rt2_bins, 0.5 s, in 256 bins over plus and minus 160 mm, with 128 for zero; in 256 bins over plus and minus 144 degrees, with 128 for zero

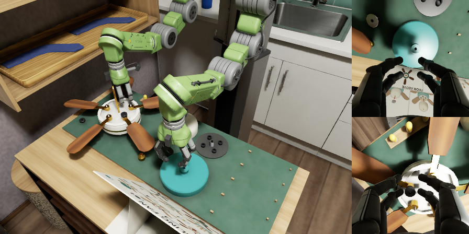R 511 -52 110, 0 0 -100, 17 98 0, 33, tips 19 -25 147, 18 25 146, -18 24 146, -18 -24 146. L 535 348 139, 0 0 -100, -50 87 0, 31, tips 19 23 146, 18 -24 147, -18 -23 146, -18 24 147. Base. Camera 812 760 786, -41 -59 -69, -81 59 -3

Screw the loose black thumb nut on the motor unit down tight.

0 132 116 128 128 128 177 192 128 129 128 128 127 128 128 128 128 128 128 128 128 128 128 128 128 128 192 128 128 128 128 128 128 128 128 128 128 128 128 128 128 128
